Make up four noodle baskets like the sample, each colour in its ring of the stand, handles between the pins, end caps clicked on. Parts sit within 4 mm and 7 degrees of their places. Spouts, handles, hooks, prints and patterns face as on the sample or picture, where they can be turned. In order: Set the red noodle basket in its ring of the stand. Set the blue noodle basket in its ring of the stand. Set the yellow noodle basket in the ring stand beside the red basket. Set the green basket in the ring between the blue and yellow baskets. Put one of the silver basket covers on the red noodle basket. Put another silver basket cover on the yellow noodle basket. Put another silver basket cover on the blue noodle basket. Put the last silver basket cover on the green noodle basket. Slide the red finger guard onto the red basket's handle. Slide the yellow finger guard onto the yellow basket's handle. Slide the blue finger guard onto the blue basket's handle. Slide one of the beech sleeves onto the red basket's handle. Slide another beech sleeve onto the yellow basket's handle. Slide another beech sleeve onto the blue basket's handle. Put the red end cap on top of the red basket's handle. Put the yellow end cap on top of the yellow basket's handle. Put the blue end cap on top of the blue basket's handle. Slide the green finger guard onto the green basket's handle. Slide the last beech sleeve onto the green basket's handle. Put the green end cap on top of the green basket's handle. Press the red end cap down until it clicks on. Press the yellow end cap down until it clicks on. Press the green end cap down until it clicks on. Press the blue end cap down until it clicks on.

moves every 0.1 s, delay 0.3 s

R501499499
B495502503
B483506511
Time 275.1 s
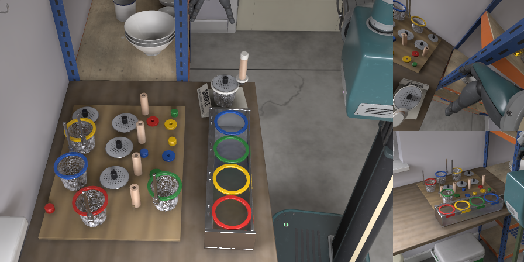C547 R513697550500600500401500513096t515488623i521606624m504606625r487607622l472604602e604628593

B467512522
B457515529
B456516528
B467512520
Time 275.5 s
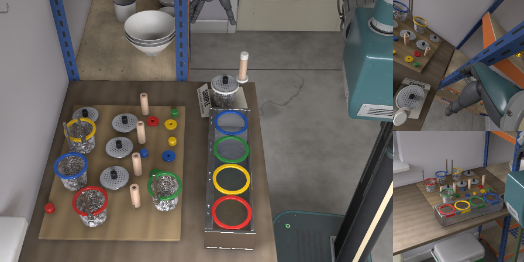C547 R515698545500600499401500510096t515488623i521606624m504606625r487607622l472604602e607628589

B484506510
R495503502 B499501508
B506502516
B507506530
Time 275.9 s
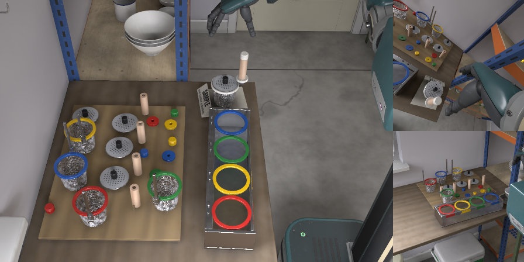C547 R527696530499600500400499504096t515488623i521606624m504606625r487607622l472604602e613628581

B506510543
B506513554
B506516563
B508518571
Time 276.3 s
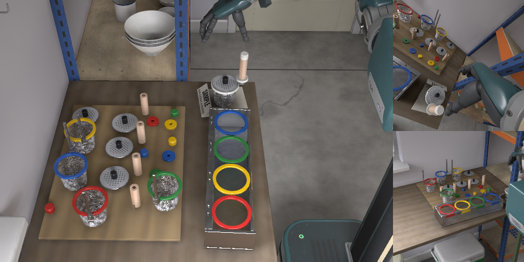C547 R520698525500600499400500499096t515488623i521606624m504606625r487607622l472604602e607628580

B508519577
B509520582
B509521584
B509521584
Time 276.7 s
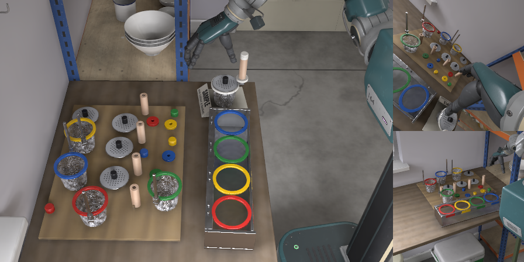C547 R508697491500600500402500478096t515488623i521606624m504606625r487607622l472604602e580628561

B509520581
B509518577
B508517571
B507515563
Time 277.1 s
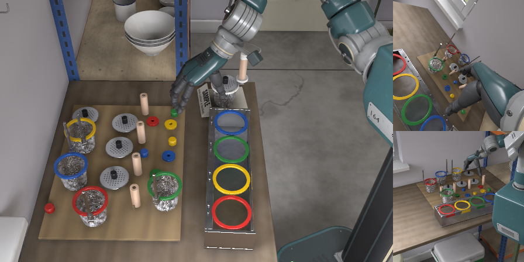C547 R503697451500600500410500456096t515488623i521606624m504606625r487607622l472604602e556628537

B506513554
B505510543
B504507531
B502504518
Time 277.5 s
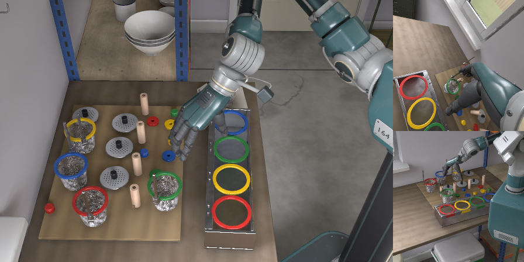C547 R505697423500600500419500442096t515488623i521606624m504606625r487607622l472604602e545628519

hold
hold
hold
hold
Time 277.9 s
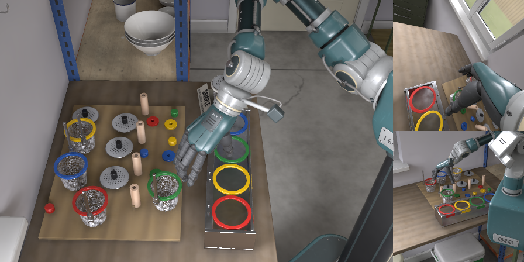C547 R508697410500600500424500436096t515488623i521606624m504606625r487607622l472604602e539628506

hold
hold
hold
hold
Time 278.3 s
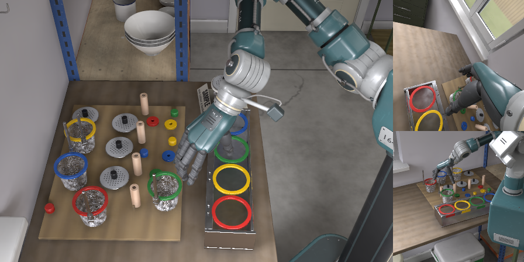C547 R508697410500600500423500436096t515488623i521606624m504606625r487607622l472604602e539628506

R502498500
R502492500e500494501
R502483499e500485501
R501476499e500479501
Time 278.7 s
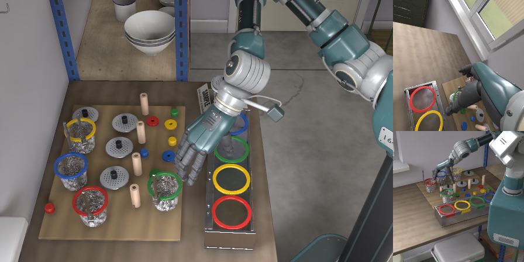C547 R508697410500600500423500436096t515488623i521606624m504606625r487607622l472604602e539628506

R502473500e500479502
R501474500e500479502
R502479500e499480501
R501489500e498487500
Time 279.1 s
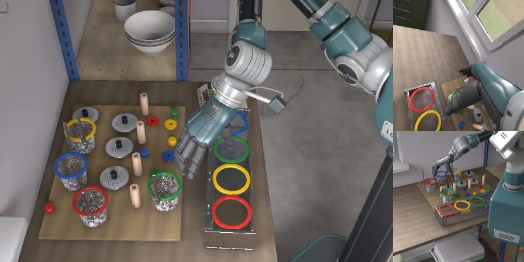C547 R508689410500600500423500436096t515488623i521606624m504606625r487607622l472604602e539620506

hold
hold
hold
hold
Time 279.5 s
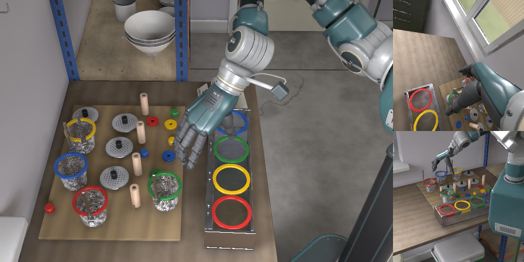C547 R508683410500600500423500436096t515488623i521606624m504606625r487607622l472604602e539614506

hold
hold
R500498501
R498497504500501501500
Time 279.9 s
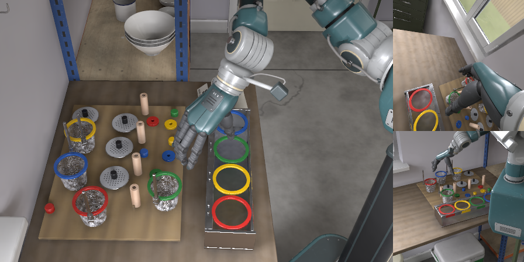C547 R508684410500600500423500436096t515488623i521606624m504606625r487607622l472604602e539614506

R495496507499502501500e504503508
R492496510499503501500e505503509
R489495512499503501500e506504511
R487494514499504501500e506506513
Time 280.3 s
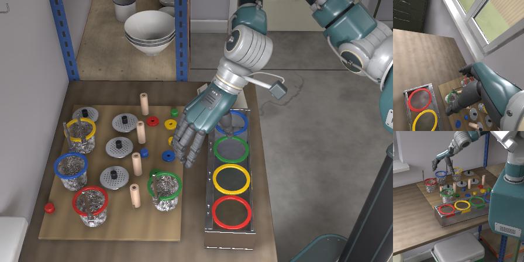C547 R506683411499600499423499437096t515488623i521606624m504606625r487607622l472604602e539615508

R485493517499505501500e507508515
R484493520499505501500e508510517
R483494522498505501500e509511518
R483494524498505500500e509513519
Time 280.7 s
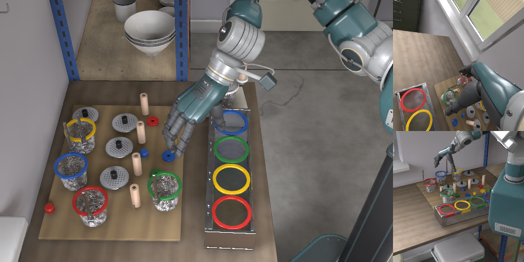C547 R501681417498600498419497441096t515488623i521606624m504606625r487607622l472604602e542617512

R483495525498506500500e509514519
R483497526498506500500e508517519
R483499526497505500500e508519518
R484501525497504499500e507522518
